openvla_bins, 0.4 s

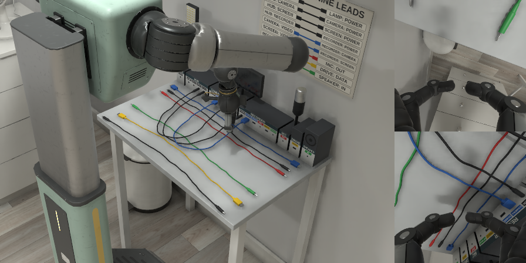R 122 -18 1792, 13 76 64, 24 -65 72, 14, tips 0 -17 129, 23 102 129, 0 15 130, -23 103 129. L -277 -197 2045, -13 66 74, -55 57 -61, 14, tips 0 17 129, 23 -103 129, 0 -15 131, -23 -102 130. Base. Camera 1156, 2 -79 -61

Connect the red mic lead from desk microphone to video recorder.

144 161 111 127 184 160 29 128 128 128 128 128 128 128 128 128 128 128 128 128 128 128 128 128 128 28 128 128 128 128 128 128 128 128 128 128 128 128 128 128 128
